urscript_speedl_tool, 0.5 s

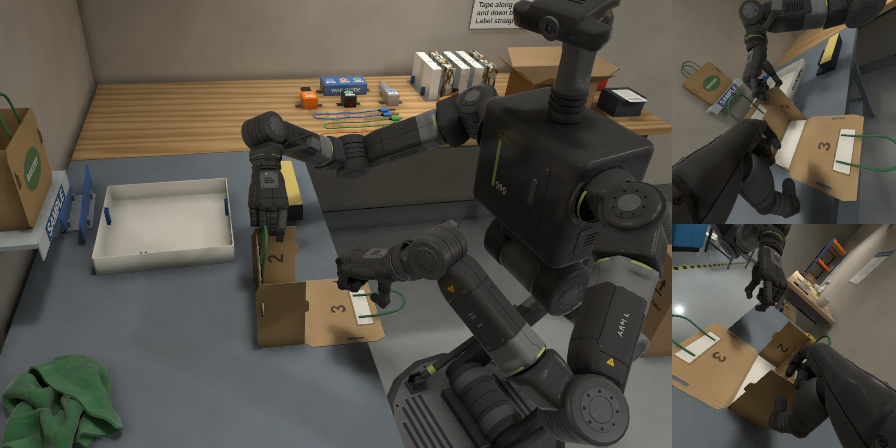R -85 662 876, 3 98 -21, 17 -21 -96, 18, tips 17 24 106, 17 70 107, 6 43 71, -10 40 66, -22 39 60. L 77 672 734, -15 98 10, 79 18 -58, 29, tips 16 -16 107, 16 -77 108, 6 -44 74, -10 -40 66, -22 -39 59. Base. Camera 799, 3 58 82, 100 -5 0

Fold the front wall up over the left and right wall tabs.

speedl(in_tool([0.000, 0.000, 0.000, 0.00, 0.00, 0.00]), a=5) # right
rq_move(208) # right
set_thumb([0.000, 0.000, 0.000]) # right
set_index([0.000, 0.000, 0.000]) # right
set_middle([-0.001, 0.001, 0.006]) # right
set_ring([0.000, 0.000, 0.000]) # right
set_little([0.000, 0.000, 0.000]) # right
speedl(in_tool([0.070, 0.047, 0.106, 0.18, -0.15, -0.67]), a=5) # left
rq_move(178) # left
set_thumb([0.000, 0.000, 0.000]) # left
set_index([0.000, 0.000, 0.000]) # left
set_middle([0.000, 0.000, 0.000]) # left
set_ring([0.000, 0.000, 0.000]) # left
set_little([0.000, 0.000, 0.000]) # left
set_base([0.000, 0.000, 0.000])
